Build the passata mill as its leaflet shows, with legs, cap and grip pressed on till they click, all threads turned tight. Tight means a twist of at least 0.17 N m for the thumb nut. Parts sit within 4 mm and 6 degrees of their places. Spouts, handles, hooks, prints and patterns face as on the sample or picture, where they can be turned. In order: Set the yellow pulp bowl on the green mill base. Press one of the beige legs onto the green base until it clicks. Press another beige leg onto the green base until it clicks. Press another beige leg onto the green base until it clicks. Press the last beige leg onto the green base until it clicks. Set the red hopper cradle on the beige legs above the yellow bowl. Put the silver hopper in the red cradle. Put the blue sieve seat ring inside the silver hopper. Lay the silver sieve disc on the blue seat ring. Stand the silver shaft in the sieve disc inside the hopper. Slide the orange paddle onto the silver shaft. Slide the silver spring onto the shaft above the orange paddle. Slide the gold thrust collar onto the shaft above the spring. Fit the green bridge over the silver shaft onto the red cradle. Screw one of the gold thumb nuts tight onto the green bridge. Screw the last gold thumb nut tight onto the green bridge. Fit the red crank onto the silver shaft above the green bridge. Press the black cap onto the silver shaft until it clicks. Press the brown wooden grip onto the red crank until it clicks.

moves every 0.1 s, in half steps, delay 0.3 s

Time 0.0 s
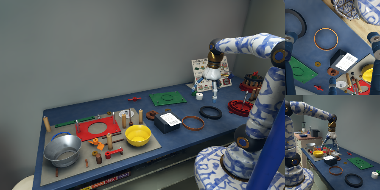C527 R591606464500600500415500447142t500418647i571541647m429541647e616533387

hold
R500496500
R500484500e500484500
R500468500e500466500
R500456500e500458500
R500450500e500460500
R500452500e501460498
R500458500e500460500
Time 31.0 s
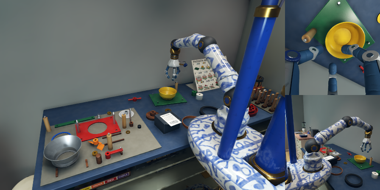C527 R561626568499600499413498451042t500471646i525515647m475515646e590546493

R432486421499506502500
R434488422500506500500
R434490422498506499500
R431492423498506499500
R431494423500506500500
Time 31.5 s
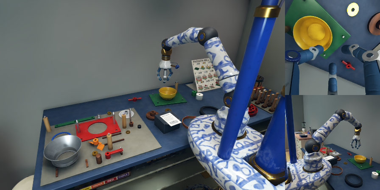C527 R540621545499600499410498457042t500471646i525515647m475515646e584534480

R432496421500506500500
R434498422498506499500
R434498422498506499500
R434500422500506500500
R432502421499506502500
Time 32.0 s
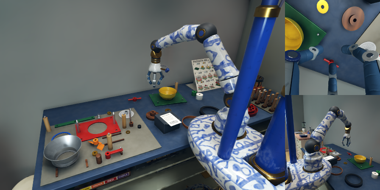C527 R521619523499600500407499463042t500471646i525515647m475515646e577529469

R432504421499506502500
R434506422500506500500
R432510421500508500500
R432512421500508500500
R435518425500506500500e455520470
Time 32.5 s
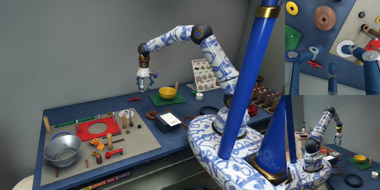C527 R503619501499600500405499469042t500471646i525515647m475515646e568529461

R435522425500506500500
R439530426499506502500
R447540437499506502500
R461540453
R476534472500502500500
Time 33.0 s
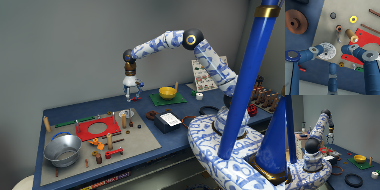C527 R484623479500600500403500475042t500471646i525515647m475515646e556534454

R491522487
R497508496499502502500
R500500500
hold
hold
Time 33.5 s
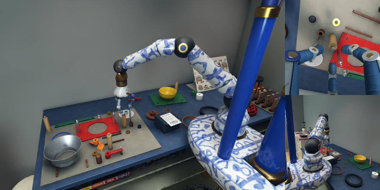C527 R475633468501600500402501479042t500471646i525515647m475515646e548541450

R502514501
R502532501502498501500
R499550502
R500560500
R500558500
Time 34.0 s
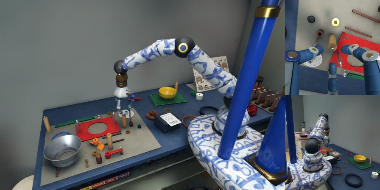C527 R475634468500600500402500479042t500471646i525515647m475515646e548541450

R502550501
R502534501
R500522500
R500510500
hold
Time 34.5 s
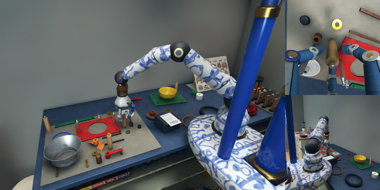C527 R475649468500600500402500478042t500471646i525515647m475515646e544546452

hold
Rt500502500i497498500m502498500
Rt500504500i495497500m504497500
hold
Rt500504501i495497500m504498500
Rt500504501i495497500m504498500
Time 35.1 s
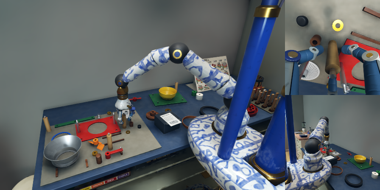C527 R475652468500600500402500478040t500472646i524514647m476514647e543548452

Rt500504500i495497500m504498500
Rt500506500i495497500m504498500
Rt500506500i495497500m504497500
Rt500505500i495497500m504497500
Rt500500499i499499499m504497500
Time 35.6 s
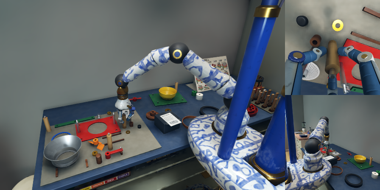C527 R475652468500600500402500478026t500478647i517510647m481511647e543548452

Rt500513493i483490490m515491491
Rt500526485i470482476m529483478
Rt500528484i467481474m531483475
Rt500525486i471483478m528485480
R501496498
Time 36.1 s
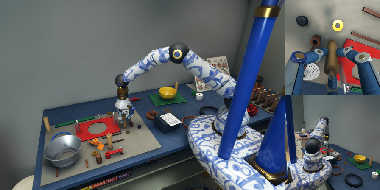C527 R475652468500600500402500478019t500481646i514508647m485508646e543548452

R500480500i471482478m527484480
R500458500
R502430501
R502408501
R504398502501502498500t500525485i470481476m529483478
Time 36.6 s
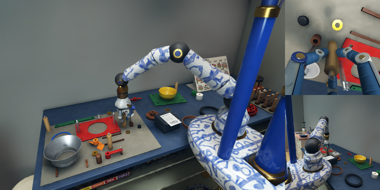C527 R474649468499600500402500479018t500483646i513508646m486509646e544547452

R509400505t500528483i467479472m532481474
R526410520500502500500t500531480i464478467m535480470
R548424538500504500500t500532478i463477464m536479467
R566444551498504499500i463477465
R574464558t500532479
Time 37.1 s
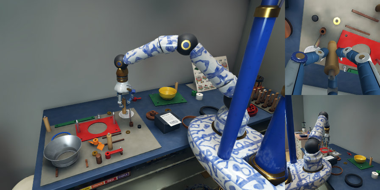C527 R476624469500600501402500480017t500483646i513508646m486508646e551537450

R578480562501504498500
R582488564501504498500
R582496564498504499500t500529482i466478469m533480472
R582502564t500531479i463476465m536478467
R582506564501504498500t500527483i468479472m531481474
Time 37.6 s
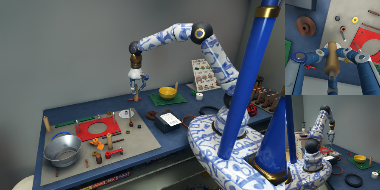C527 R495612484499600501401500483017t500483646i513509646m486509646e565526452

R582510564501504498500t500525486i470480476m528483478
R582512564500504500500t500523487i472481478m527484480
R579514565500504500500
R580516563
R580520563501504498500
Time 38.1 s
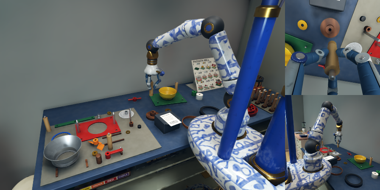C527 R518614502499600500401499486017t500483646i513508646m486509646e578521455

R580520563
R580522563500504500500e514506521
R580524563500504500500
R579526560501504498500
R578528562501504498500
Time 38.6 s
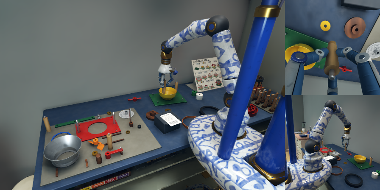C527 R541619519499600500401499490017t500483646i513508646m486509646e585520461

R578528562t500525486i470480476m528482478
R578530559500504500500
R578532559t500523487i472481478m527483480
R571534554503504499500m527484480
R563532548t500525486i471480476m529483478
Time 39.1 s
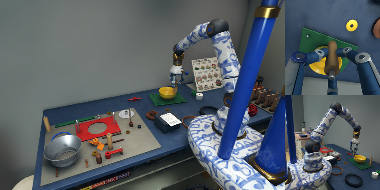C527 R563627537499600499400499493017t500483646i513508646m486508646e590524470

R545526536500502500500t500528483i467478472m532481474
R528520521500502500500i468478473m531481475
R512510508t500524487i472481478m527484480
R504502502
hold
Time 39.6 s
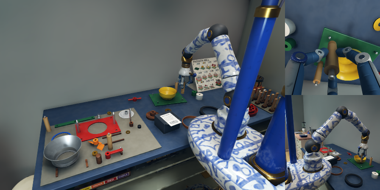C527 R579635549499600499400499496017t500483646i513508646m486508646e595531481

hold
R499514497
R499530497501500498500
R501540498
R501542498503500499500
R501536498
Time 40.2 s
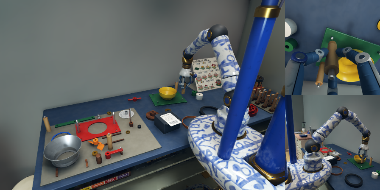C527 R580637550499600500400499496017t500482646i514508646m486508646e596532482

R501524498
R500518500
R500516500
R500514500
R500512500
